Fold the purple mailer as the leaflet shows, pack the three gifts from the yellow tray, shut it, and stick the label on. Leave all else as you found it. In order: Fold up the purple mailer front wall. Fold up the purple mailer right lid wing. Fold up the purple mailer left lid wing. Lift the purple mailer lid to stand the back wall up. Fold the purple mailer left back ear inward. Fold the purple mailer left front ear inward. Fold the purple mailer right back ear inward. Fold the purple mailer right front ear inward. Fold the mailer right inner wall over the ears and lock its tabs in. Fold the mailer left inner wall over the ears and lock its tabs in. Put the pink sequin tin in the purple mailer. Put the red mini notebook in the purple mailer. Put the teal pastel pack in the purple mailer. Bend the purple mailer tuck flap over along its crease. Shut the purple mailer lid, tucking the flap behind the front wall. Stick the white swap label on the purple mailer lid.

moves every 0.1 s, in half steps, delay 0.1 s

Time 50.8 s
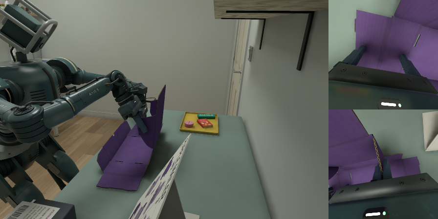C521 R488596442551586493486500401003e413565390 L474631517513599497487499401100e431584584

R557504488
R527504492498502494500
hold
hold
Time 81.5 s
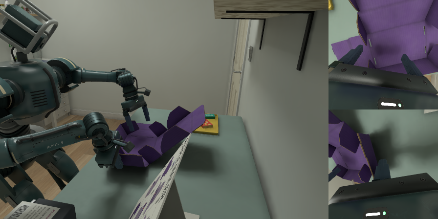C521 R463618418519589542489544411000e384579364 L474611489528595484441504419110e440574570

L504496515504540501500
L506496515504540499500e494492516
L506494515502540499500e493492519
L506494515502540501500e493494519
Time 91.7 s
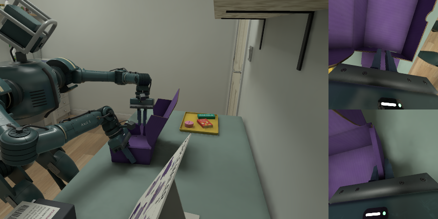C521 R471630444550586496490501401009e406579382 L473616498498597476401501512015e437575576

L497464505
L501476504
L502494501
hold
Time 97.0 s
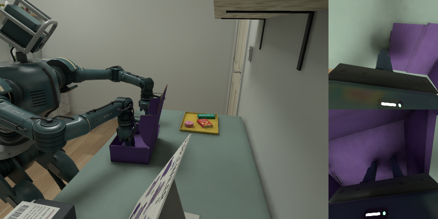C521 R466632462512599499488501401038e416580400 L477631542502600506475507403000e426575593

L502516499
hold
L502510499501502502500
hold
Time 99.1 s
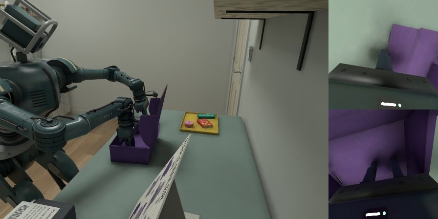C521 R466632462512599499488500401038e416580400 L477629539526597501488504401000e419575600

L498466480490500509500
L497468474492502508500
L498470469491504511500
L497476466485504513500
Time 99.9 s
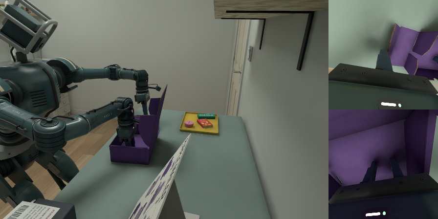C521 R466632462512599499488501401038e416580400 L476618529512597479488480403000e421575598

L498530469460500505500e476514519
L500522485474500503500
hold
L503504495
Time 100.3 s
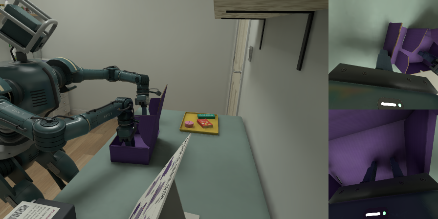C521 R466632462512599499488500401038e416580400 L475622524509590458489459409000e418577601

hold
hold
L502482493496500501540
L501460487494500502540
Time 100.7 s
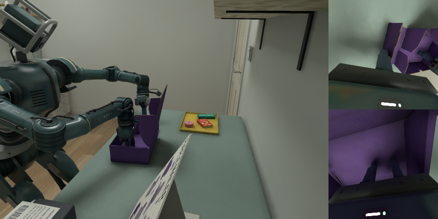C521 R466632462512599499488501401038e416580400 L475622524509590458489459410000e418576601

L500450477494500502540
L499456465498500501535
L498466455
L496474449
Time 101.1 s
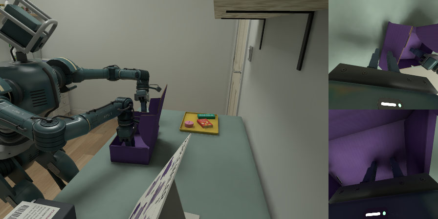C521 R466632462512599499488501401038e416580400 L474612518509589455489456411031e421575598

L495486445
L497496443
L497508443502500501500
L496518447
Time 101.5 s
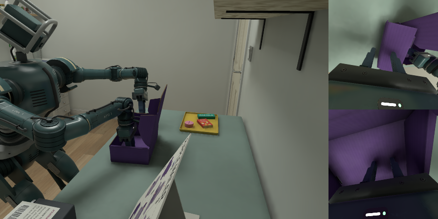C521 R466632462512599499488500401038e416580400 L473609507509589455489456411043e427575591

L499518467502500499500
hold
hold
hold
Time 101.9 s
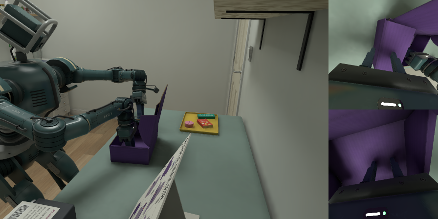C521 R466632462512599499488501401038e416580400 L472610501509589456489457410044e429576589

L505522495507492488500
L507534488511488474500
L510534483519488470500e512496484
L510530483526492474500
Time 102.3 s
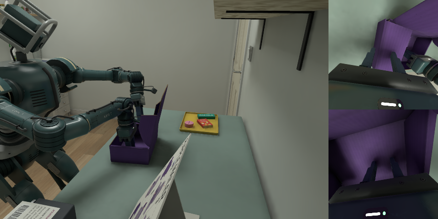C521 R466632462512599499488501401038e416580400 L473614499522589461489463408044e430576587

L513526486530494475500
L513528488532494474500
L514532492530496475500
L515536496527498478500
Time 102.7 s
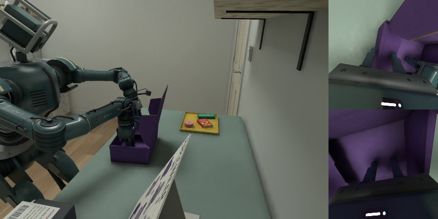C521 R466632462512599499488501401038e416580400 L474619496540590482488485402044e436576578

L515538500520498482500
L513540503515498486500
L509530504
hold
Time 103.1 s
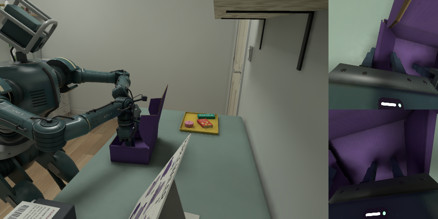C521 R466632462512599499488501401038e416580400 L477625496551586494489500401044e438578574

L504506501
hold
L502504501500500500460
L504504505500500500460
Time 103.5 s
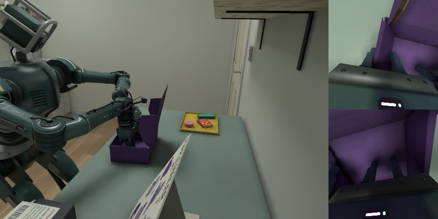C521 R466632462512599499488501401038e416580400 L477626496551586494489500401041e438578574

L504506505500500500490
L504508505500500500490
L504508507502500501468
L504508507
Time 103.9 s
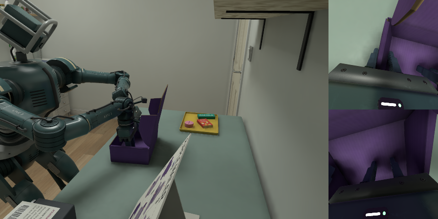C521 R466632462512599499488501401038e416580400 L477626497552585493488499401027e437578575

L505508509
L504510507
hold
hold
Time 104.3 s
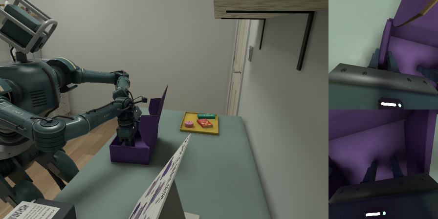C521 R466632462512599499488501401038e416580400 L477626498551585492488498401021e436578576

hold
hold
hold
hold
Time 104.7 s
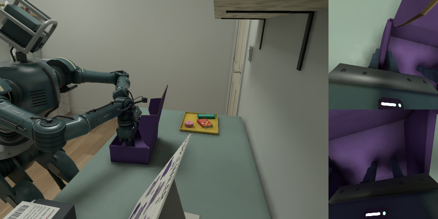C521 R466632462512599499488501401038e416580400 L477626498551585492488498401020e436578576

L503510503
hold
hold
hold
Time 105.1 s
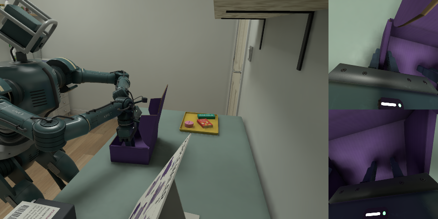C521 R466632462512599499488501401038e416580400 L477626498551585492488498401019e436578576

hold
hold
hold
hold
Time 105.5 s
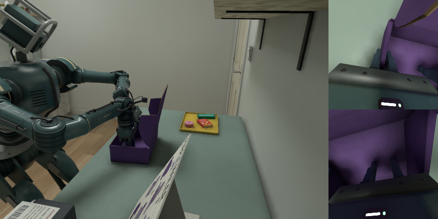C521 R466632462512599499488500401038e416580400 L477626499552585493489499401013e436578577

hold
hold
L502506493
L502502493
L502496493
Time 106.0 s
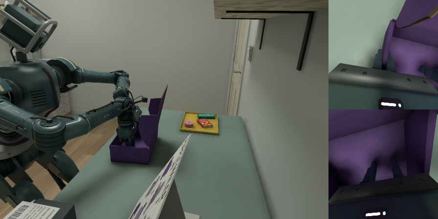C521 R466632462512599499488500401038e416580400 L477626500552585494488500401009e436578577

L502492493
hold
hold
hold
L500506494501500502506
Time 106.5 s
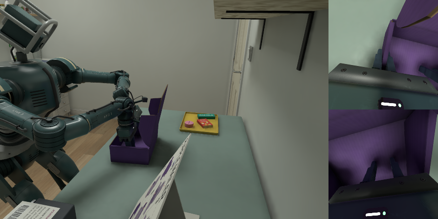C521 R466632462512599499488501401038e416580400 L477626499552585494488500401009e436578577

L500516494e503500495
L500524494e504504491
L500536494e501512496
L500544494e500518494
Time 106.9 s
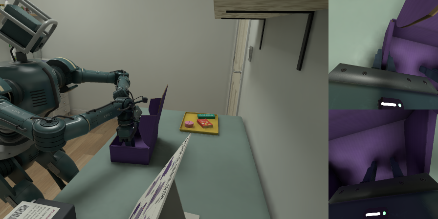C521 R466632462512599499488500401038e416580400 L477627499551586493488500401010e436578577

L500544494e500518494
L500538494e502514491
hold
L500534494
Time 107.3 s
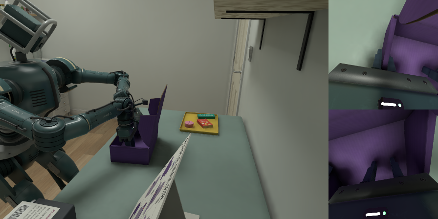C521 R466632462513599499488500401038e416580400 L477630499550586494488500401010e436579577

hold
L500534494501498498528
hold
hold
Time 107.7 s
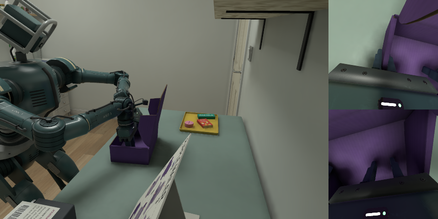C521 R466632462513599499488500401038e416580400 L477630499550586493488499401016e436579577

hold
hold
hold
hold
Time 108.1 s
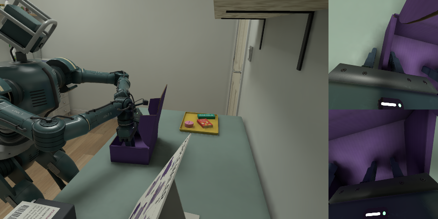C521 R466632462513599499488500401038e416580400 L477630499549587493488499401038e436579577

L502532499509498493500
L503534503515498494500
L504534505517498493500
L504534505517498493500
L504536505519498493500
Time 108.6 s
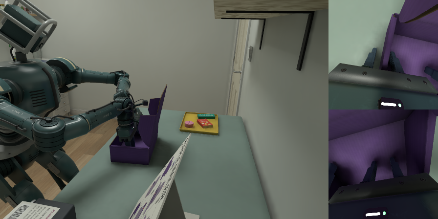C521 R466632462513599499488501401038e416580400 L477630500550587499487506401038e437578574

L504536507519498493500
L504538507515496494500
L502532506509494495500
L489504505500494500500
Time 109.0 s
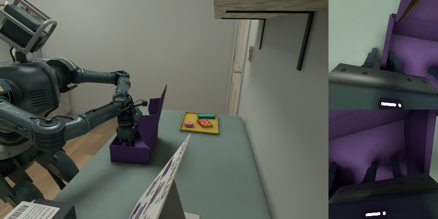C521 R466632462513599499488501401038e416580400 L477630501551586503486512402039e438578573

L476468503493496504500
L466436499487496506500
L469414494485498506500e496460522
Re501502502 L469414494484498509500
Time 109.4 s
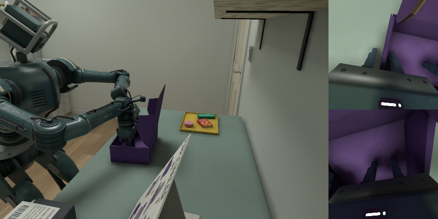C521 R466632462512599499488501401038e416580400 L472621501547588498488504401038e437574577

L471422493484498509500
L482452497
L496484499497500503500
hold
